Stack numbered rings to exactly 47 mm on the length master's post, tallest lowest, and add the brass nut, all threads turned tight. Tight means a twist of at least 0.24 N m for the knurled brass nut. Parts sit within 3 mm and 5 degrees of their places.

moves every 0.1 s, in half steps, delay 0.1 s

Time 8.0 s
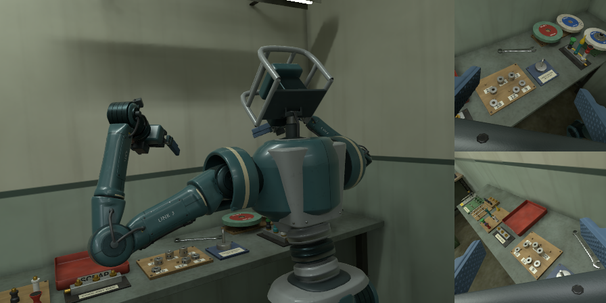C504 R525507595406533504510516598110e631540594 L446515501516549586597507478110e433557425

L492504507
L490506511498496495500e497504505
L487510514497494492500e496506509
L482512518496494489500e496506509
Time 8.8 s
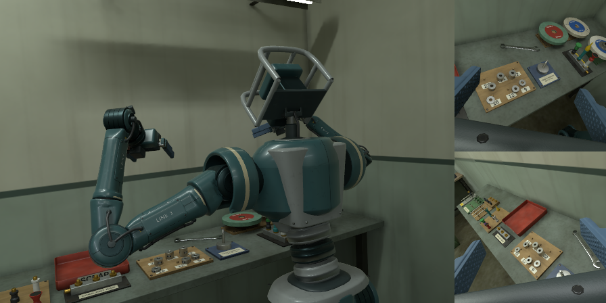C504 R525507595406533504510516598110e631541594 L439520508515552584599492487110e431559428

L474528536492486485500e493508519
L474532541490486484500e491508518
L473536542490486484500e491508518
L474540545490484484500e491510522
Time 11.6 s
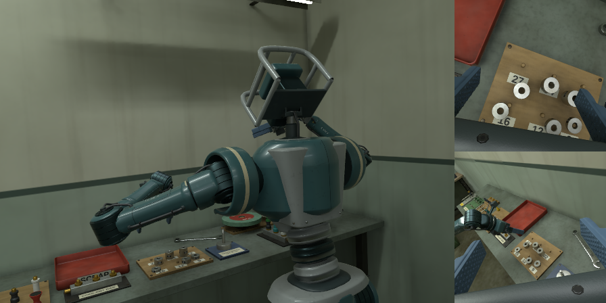C504 R525507595406533504510516598110e631540594 L424590559470584545580496560110e420557464

L499514502497498505500e497496505
L497510501498498504500e498494504
L497506501
hold
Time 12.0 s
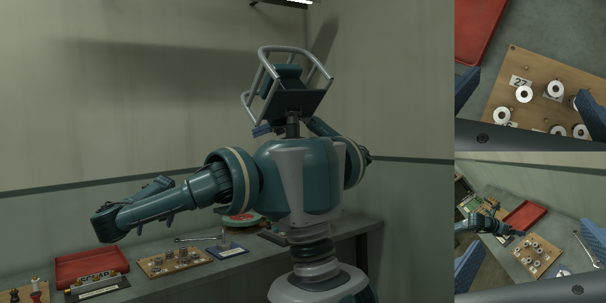C504 R525507595406533504510516598110e631540594 L423592560467583544579500561110e419556465

hold
hold
L500522500499500502477
L500544500499500502460
L500556500500500500460
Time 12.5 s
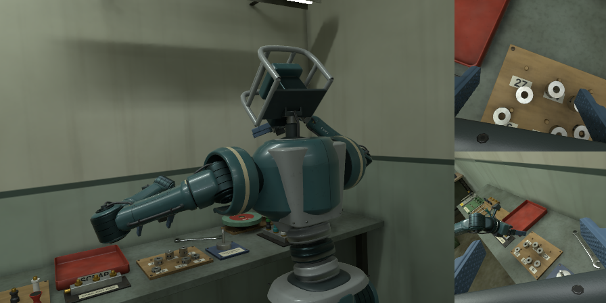C504 R525507595406533504510516598110e631540594 L423596560466583544580501561102e420558464

L500556500502500501460
L500550500502500501460
L500534500500500500465
L500514500
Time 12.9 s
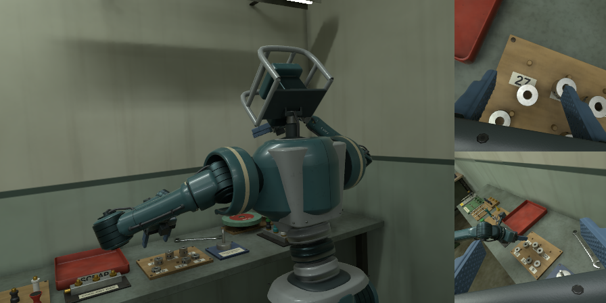C504 R525507595406533504510516598110e631540594 L423607560466583544580500561066e421561464

hold
L500500500
hold
L500502500
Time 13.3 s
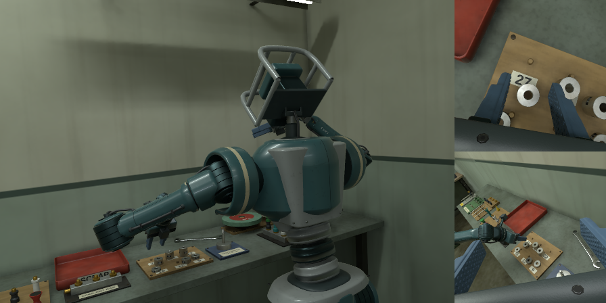C504 R525507595406533504510516598110e631540594 L423608560466583544580500561045e421561464

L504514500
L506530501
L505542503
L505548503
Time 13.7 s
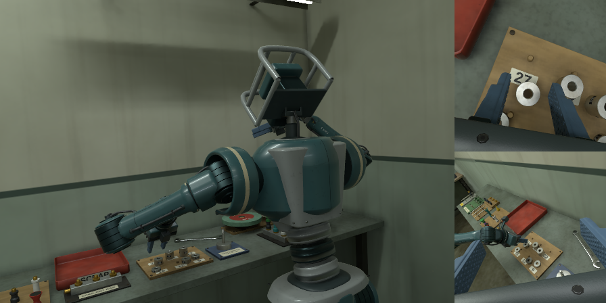C504 R525507595406533504510516598110e631540594 L424614560466583544580500561045e422564464

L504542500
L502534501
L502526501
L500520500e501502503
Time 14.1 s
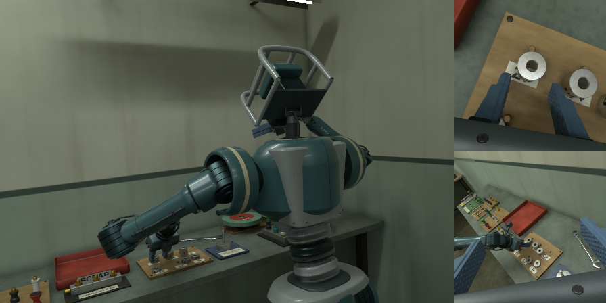C504 R525507595406533504510516598110e631540594 L425622560466583544580500560045e424567464

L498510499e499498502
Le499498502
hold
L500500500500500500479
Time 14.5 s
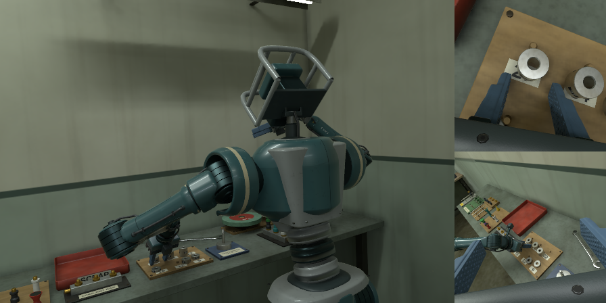C504 R525507595406533504510516598110e631540594 L425623560466583544580500560045e423567464

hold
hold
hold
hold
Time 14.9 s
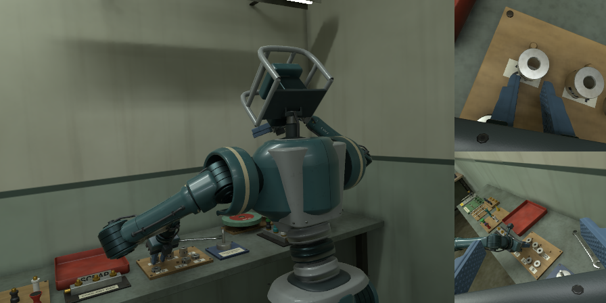C504 R525507595406533504510516598110e631540594 L425623560466583544580500560024e423567464

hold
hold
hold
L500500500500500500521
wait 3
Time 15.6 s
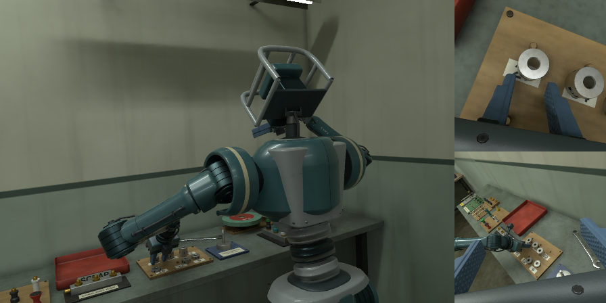C504 R525507595406533504510516598110e631540594 L425623560466583544580500560044e423567464

hold
hold
L495500506
L484498519502500501500
L479498525
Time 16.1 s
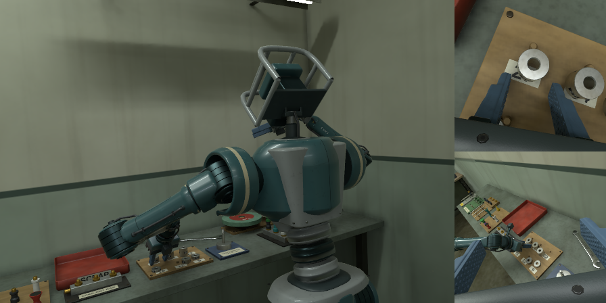C504 R525507595406533504510516598110e631540594 L424623561466583544580500560045e424567466

L480500524
L487500518502502501500
hold
hold
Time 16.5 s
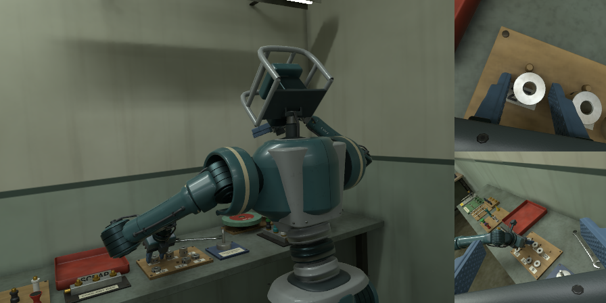C504 R525507595406533504510516598110e631540594 L420623566466582546580500560045e424568468

hold
L498500499500500500479
hold
hold
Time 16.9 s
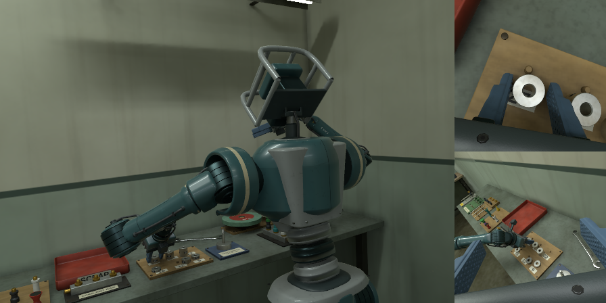C504 R525507595406533504510516598110e631540594 L420623566466582546580500560033e424568468

hold
hold
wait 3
L500482500
L503460499
